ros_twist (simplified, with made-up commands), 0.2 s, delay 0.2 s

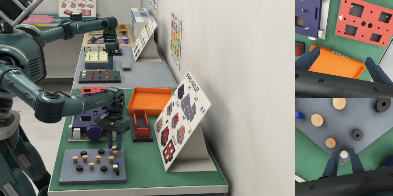R 448 -254 25, 0 0 -100, -87 50 0, 28. L 439 308 197, 1 -1 -100, -2 100 -1, 110. Base. Camera 427 -1732 763, 9 94 -34, 100 -9 2

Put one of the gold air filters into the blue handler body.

right_twist: {linear: {x: 0.000, y: 0.000, z: 0.000}, angular: {x: 0.00, y: 0.00, z: 0.00}}
right_gripper: {position: 0.000}
left_twist: {linear: {x: 0.000, y: 0.000, z: 0.000}, angular: {x: 0.00, y: 0.00, z: 0.00}}
left_gripper: {position: 0.110}
cmd_vel: {linear: {x: 0.000, y: 0.000}, angular: {z: 0.00}}
